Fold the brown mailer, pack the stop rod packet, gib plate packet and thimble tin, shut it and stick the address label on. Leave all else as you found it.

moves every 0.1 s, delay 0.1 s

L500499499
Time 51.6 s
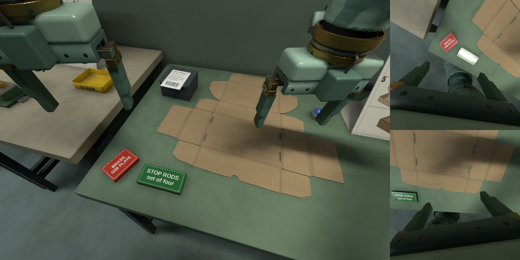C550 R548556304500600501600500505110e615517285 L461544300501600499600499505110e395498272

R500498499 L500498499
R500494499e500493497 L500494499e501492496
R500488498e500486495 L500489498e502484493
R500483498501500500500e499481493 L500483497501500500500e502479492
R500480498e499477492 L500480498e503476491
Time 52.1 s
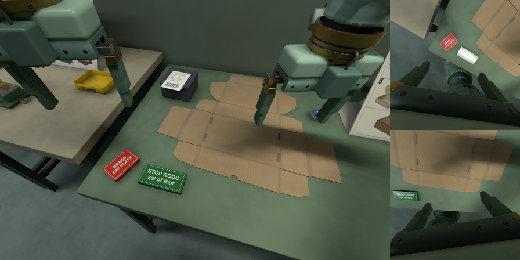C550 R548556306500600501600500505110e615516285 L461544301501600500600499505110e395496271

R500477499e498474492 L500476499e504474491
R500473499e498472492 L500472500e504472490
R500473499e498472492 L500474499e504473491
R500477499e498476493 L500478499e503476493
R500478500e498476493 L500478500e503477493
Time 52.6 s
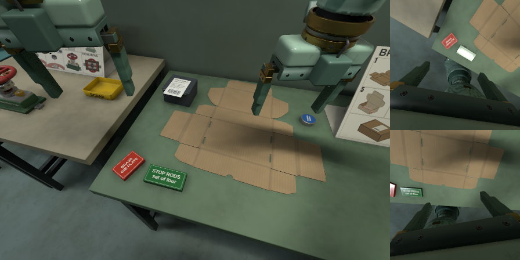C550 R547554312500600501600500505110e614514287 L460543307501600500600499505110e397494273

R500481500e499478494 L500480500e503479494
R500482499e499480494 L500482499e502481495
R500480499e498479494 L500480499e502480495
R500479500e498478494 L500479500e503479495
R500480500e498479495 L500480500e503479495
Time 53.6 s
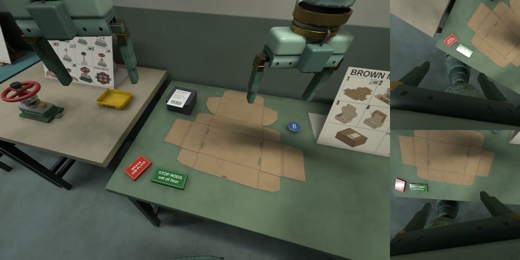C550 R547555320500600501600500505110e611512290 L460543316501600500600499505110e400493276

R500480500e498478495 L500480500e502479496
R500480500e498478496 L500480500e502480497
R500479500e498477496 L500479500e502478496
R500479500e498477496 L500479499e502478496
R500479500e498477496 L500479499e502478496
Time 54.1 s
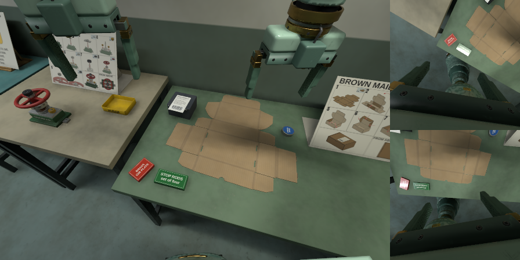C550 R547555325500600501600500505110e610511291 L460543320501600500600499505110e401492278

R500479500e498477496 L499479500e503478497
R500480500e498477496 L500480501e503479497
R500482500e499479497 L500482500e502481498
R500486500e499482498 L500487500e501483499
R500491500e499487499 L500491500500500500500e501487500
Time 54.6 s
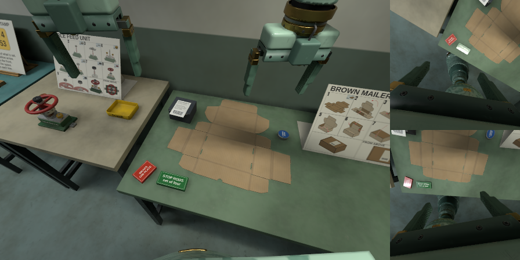C550 R547557328500600501600500505110e609510293 L460545323501600500600499505110e402493279

Re500494499
hold
hold
hold
hold
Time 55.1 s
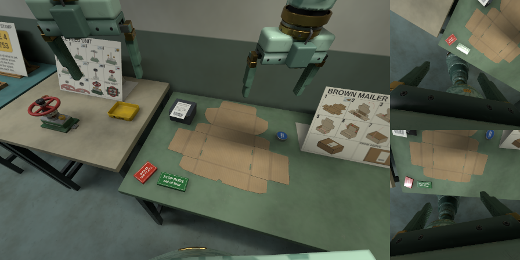C550 R547558328500600501600500505110e609510293 L460546323501600499600499505110e402493280

R500499499 B500500499
B498499490
B495498474
B491496457
B489495444
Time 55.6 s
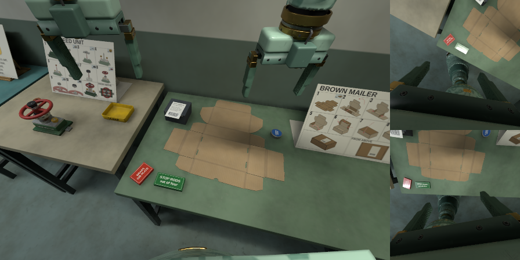C550 R547558328500600501600500505110e610510292 L460546323501600499600499505110e403493279

B488494438
B488495438
B489496445
B491496457
B495497476
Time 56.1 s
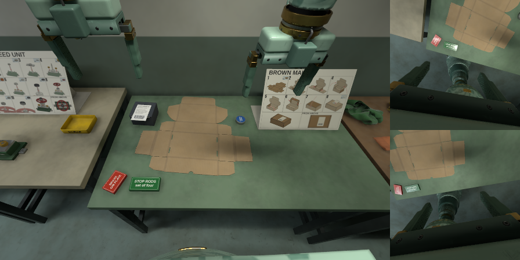C550 R547557328500600501600500505110e609510293 L460546323501600500600499505110e402493280

R499500500499500500500
hold
hold
hold
hold
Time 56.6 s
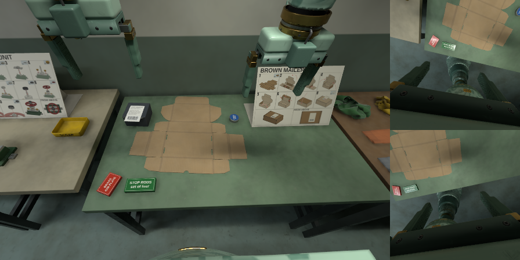C550 R546558328500600500600500505110e609511293 L460546323501600499600499505110e402493280

hold
hold
hold
hold
hold
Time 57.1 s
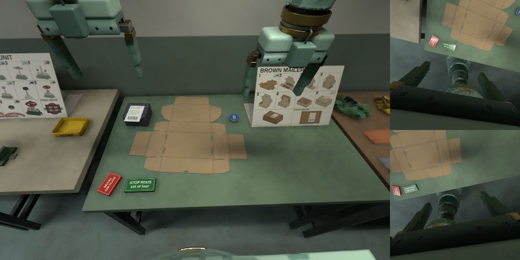C550 R546558328500600501600500505110e609510293 L460546323501600500600499505110e402493280

hold
R498501499499501501500
R494502498498502502500
R491504496497503504500
R487505493496505507500e500505502
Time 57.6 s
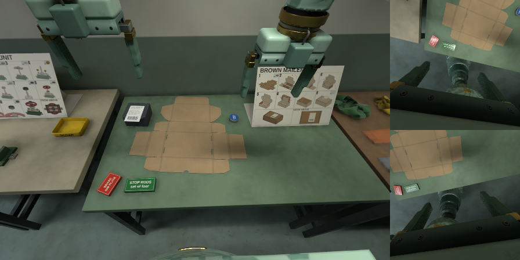C550 R544559327497600498600503503110e609512294 L460546323501600500600499505110e402493280

R483506491495507509500e501507502
R478506490493509510500e500510504
R474506488490511512500e499512505
R471506486487514513500e498514506
R467504484485516514500e499517506
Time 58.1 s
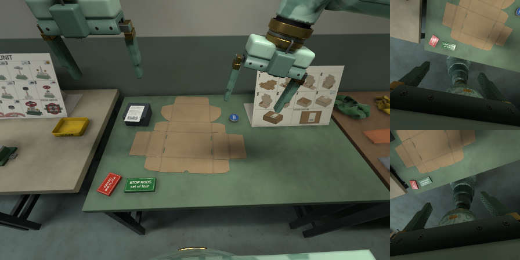C550 R532562322476596485596521482110e608517296 L460545323501600500600499505110e402493280

R464501483482518516500e500517505
R462497482478521517500e500521505
R461492482474523516500e500522505
R460487483469525516500e499526505
R460480487464526516500e499526504
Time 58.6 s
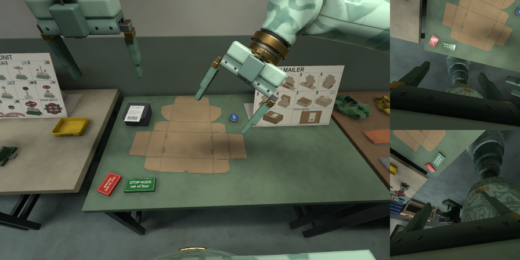C550 R512559312441573465572527436110e608528299 L460545323501600500600499505110e402493280

R462476492459527515500e499528503
R466471498454528514500e500529501
R470468506448528513500e501531499
R475467515443527512500
R482470525439525511500
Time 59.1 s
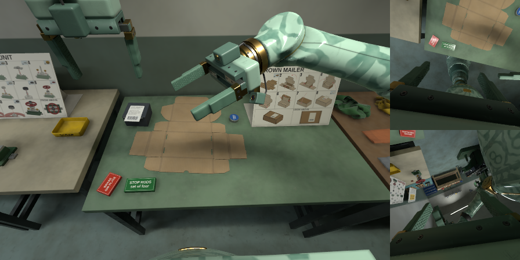C550 R494545313409519462530466411110e607543300 L460545323501600500600499505110e402493280

R489474535434523511500
R496482545430521512500
R502494552427519512500e499537490
R507508558425518513500e498538489
R511523563425518514500e497536488
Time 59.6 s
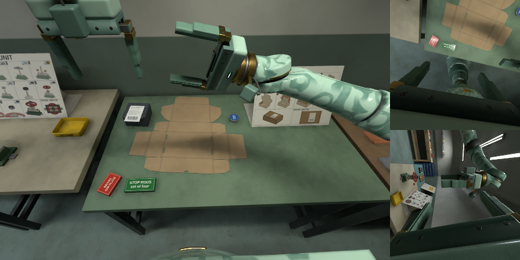C550 R492539338403476507524403500110e607560296 L460546323501600500600499505110e402493280

R515541564427519514500e495534488
R518556559429520513500
R520569549432521512500
R521579536434522512500e491530487
R522585521438522511500e491529486
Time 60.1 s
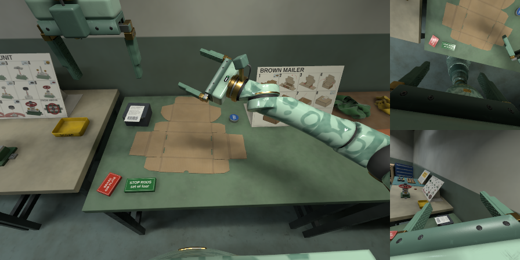C550 R502569366421502561558473577110e603575290 L460546323501600500600499505110e402493280

R522586509442522509500e490526487
R521582498449522505500e489523489
R519574491458521499500e488519492
R519565489466518494500e487515495
R519554489474515490500e486512497
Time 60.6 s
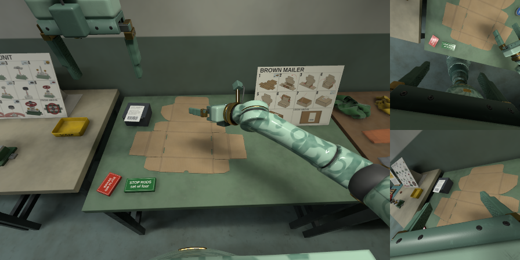C550 R513610366445555564584534543110e598586285 L460545323501600500600499505110e402493280

R520546488479513487500e485510499
R520538488482512486500e485509500
R519532487485510486500e486508500
R518528486487509486500e487507500
R517523486488508487500e488506500
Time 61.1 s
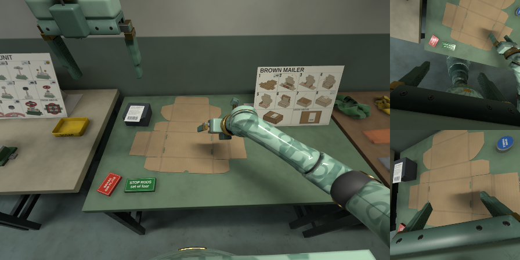C550 R523631359474583550597522513110e591591284 L460546323501600500600499505110e402493280

R516519487489507488500e489506500
R515515488491506490500e490505499
R513512489493505491500e492504499
R511510490494504492500e493503499
R508507492496504494500e494503500
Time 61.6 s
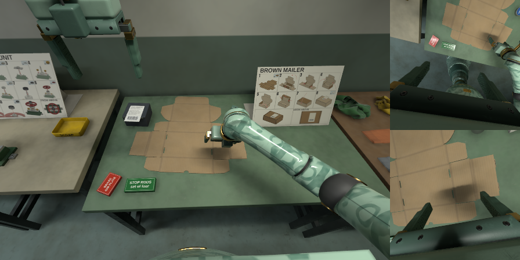C550 R530639353495592538600505501110e586594283 L460546323501600500600499505110e402493280

R507505494497503495500e495502500
R505503496497502496500e496501500
R503501498
hold
hold
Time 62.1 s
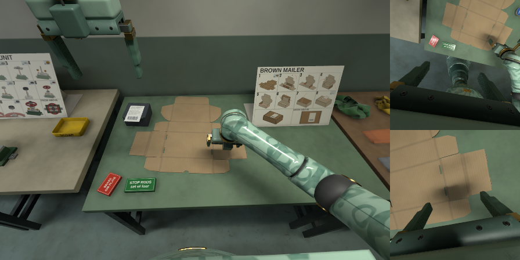C550 R533641351501594534600500497110e584595283 L460546323501600500600499505110e402493280

hold
L498521498500509500495
L495543497500519500489
L493553497500523500500
L493552496500523500494
L494551495500524500500
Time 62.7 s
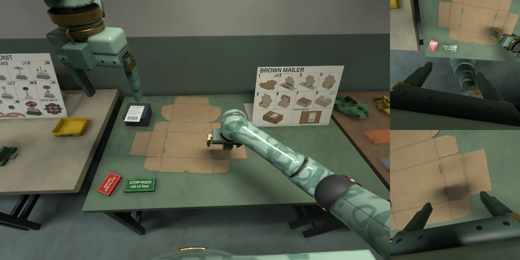C550 R533641351501594534600500497110e585595283 L458563322501600499598499479093e396506284

L494551495500524500494
L493551495500524500500
L493552494500525500500
L492552494500525500500
L492551494500525500500
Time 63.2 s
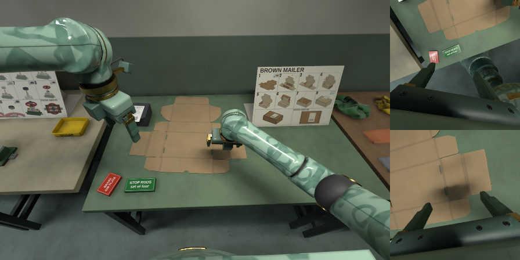C550 R533641351501594534600500497110e585595283 L454591319501600499578499438087e391527287

L493551494500525500500
L493551495500525500497
L493552495500524500497
L493551495501523500500
L494551495501523500500
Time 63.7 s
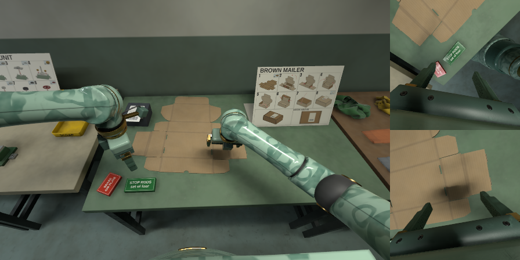C550 R533641351501594534600500497110e585595283 L450619316501600499543498410084e389546285

L494551495500523500500
L495551496500522500500
L495547496501519500500
L497529497501512500500
L499510499
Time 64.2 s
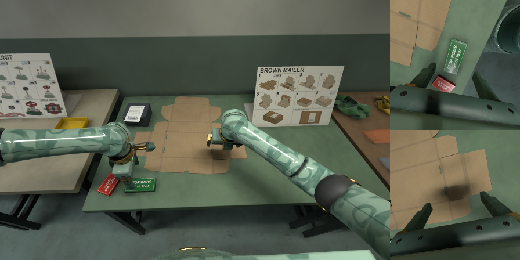C550 R533641351501594534600500497110e585595283 L447645314500600499505499400084e391560283

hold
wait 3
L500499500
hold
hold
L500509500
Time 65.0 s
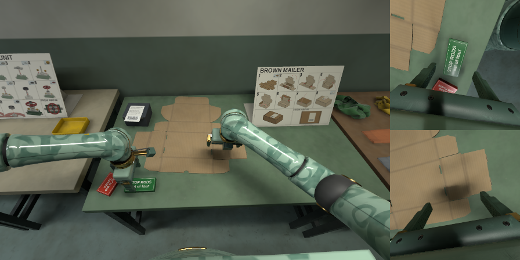C550 R533641351501594534600500497110e584595283 L447646314500600500504500400084e391560283

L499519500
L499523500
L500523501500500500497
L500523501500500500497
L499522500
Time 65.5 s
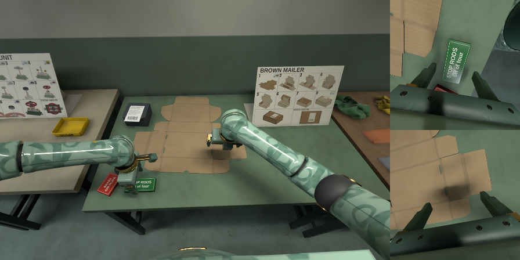C550 R533641351501594534600500497110e584595283 L447657315500600499504499400081e394566283

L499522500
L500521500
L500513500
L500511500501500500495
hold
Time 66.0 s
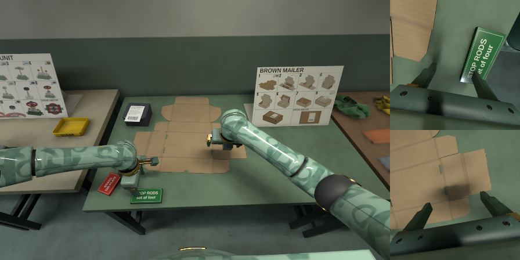C550 R532641352501594535600500497110e584595284 L447663315501600497504497400078e396570284

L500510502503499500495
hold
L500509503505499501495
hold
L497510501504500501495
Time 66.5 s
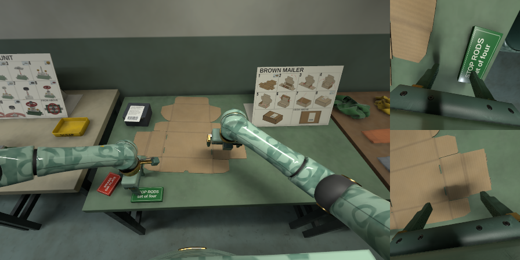C550 R532641351501594534600500497110e584595283 L447663315501600496504496400070e396570283

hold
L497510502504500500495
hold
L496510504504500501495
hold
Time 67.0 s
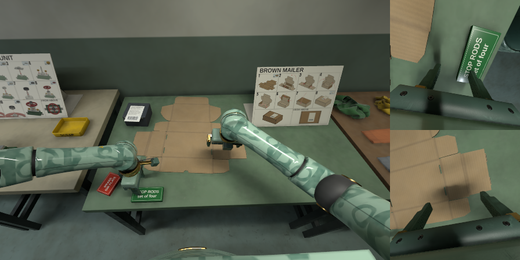C550 R532641352501594535600500497110e584595284 L447663315501600497504497400059e396570283

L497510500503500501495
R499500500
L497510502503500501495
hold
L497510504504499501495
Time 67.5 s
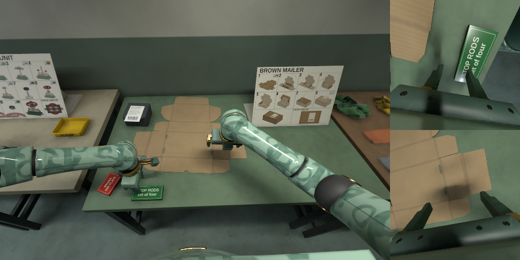C550 R532640352501594535600500497110e584595284 L447663315501600496504496400052e396570284

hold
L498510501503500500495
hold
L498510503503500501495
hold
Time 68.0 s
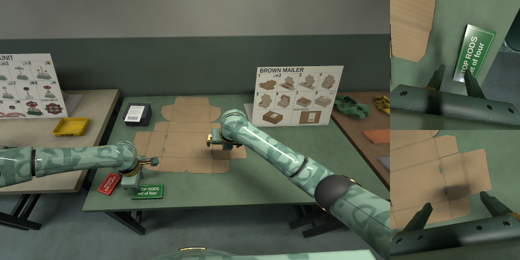C550 R532641351501594535600500497110e584595284 L447663315501600498504497400040e396570283

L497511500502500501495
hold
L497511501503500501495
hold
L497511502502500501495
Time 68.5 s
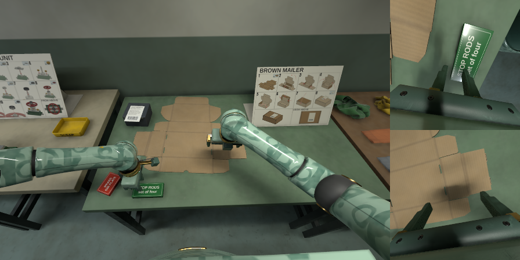C550 R532640352501594535600500497110e584595284 L447663315501600498504498400033e396570284

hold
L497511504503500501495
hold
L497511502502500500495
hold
